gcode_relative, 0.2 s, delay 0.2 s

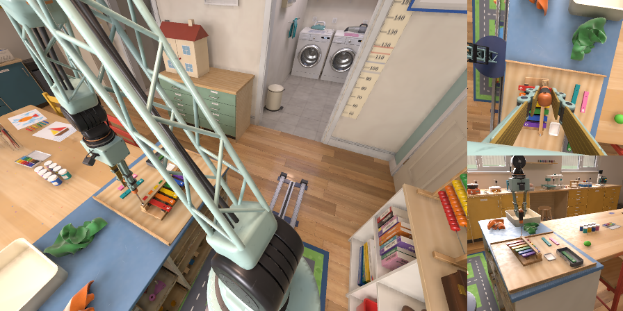R 642 -109 1007, -1 0 -100, 100 0 -1, 32. Camera 16 136 1648, 32 -65 -69, -90 -44 0

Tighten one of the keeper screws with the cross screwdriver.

G91 G1 X1.1 Y-0.2 Z0.0 A-0.2 B0.1 C-17.5 S0.2
